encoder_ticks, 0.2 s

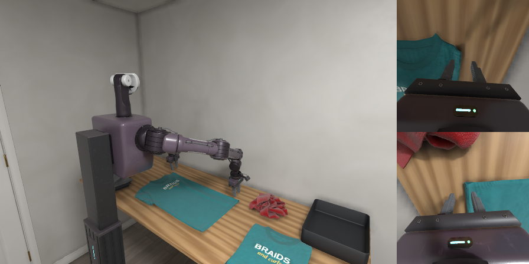R joints 75 37 -100 53 -59 -2 19, 618 -333 65, 15 0 -99, -99 3 -15, 40. L joints 79 27 -109 48 -57 4 23, 641 277 66, 15 0 -99, 99 -3 15, 40. Torso joints 823. Base. Camera -477 -916 779, 75 62 -24, 64 -77 0
2901,2472,915,2656,1372,2030,2265,40,2944,2359,813,2597,1396,2095,2315,40,823,0,0,2048

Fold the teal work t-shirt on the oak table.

2924,2531,933,2754,1346,2002,2293,45,2973,2421,833,2703,1375,2061,2341,45,823,0,0,2048
